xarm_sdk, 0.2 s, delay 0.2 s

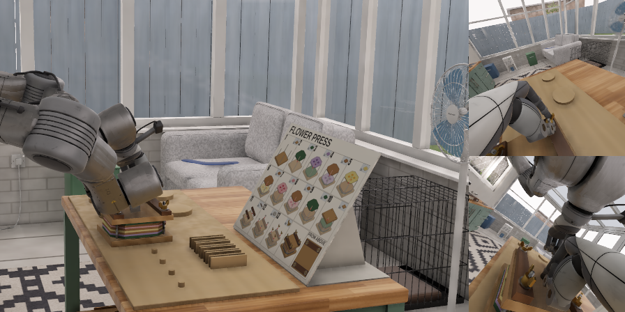R 641 1 82, 14 56 -81, 19 79 58, 0, tips 22 47 87, 19 51 134, 7 47 81, -11 44 72. L 690 71 100, 38 -3 -93, -8 -100 0, 2, tips 16 -36 134, 17 -63 136, 6 -47 80, -10 -43 71. Base. Camera 274 -1629 526, 34 92 -19, 94 -34 3
right.set_servo_cartesian([641.3, 1.2, 82.5, 144.5, 0.2, 166.2])
right.set_gripper_position(0)
right.move_thumb(22.4, 47.4, 86.8)
right.move_index(18.7, 50.8, 134.1)
right.move_middle(6.5, 46.8, 80.5)
right.move_ring(-11.1, 43.9, 71.6)
left.set_servo_cartesian([690.1, 70.8, 99.8, -179.9, -22.2, -4.6])
left.set_gripper_position(19)
left.move_thumb(16.2, -36.4, 134.4)
left.move_index(17.2, -63.0, 135.8)
left.move_middle(6.4, -46.9, 79.9)
left.move_ring(-10.5, -43.5, 71.4)
base.move(0.0, 0.0, 0.0)

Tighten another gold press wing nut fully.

right.set_servo_cartesian([641.7, -0.1, 72.2, 145.1, -0.1, 166.1])
right.move_thumb(22.6, 47.6, 86.9)
right.move_index(19.7, 41.8, 130.2)
right.move_middle(6.7, 46.8, 81.2)
right.move_ring(-11.0, 43.6, 71.8)
left.set_servo_cartesian([691.7, 71.4, 97.6, -179.8, -21.1, -15.8])
left.set_gripper_position(0)
left.move_thumb(19.5, -69.6, 118.7)
left.move_index(24.3, -28.0, 117.8)
left.move_middle(6.4, -47.1, 74.7)
left.move_ring(-10.5, -43.5, 66.1)
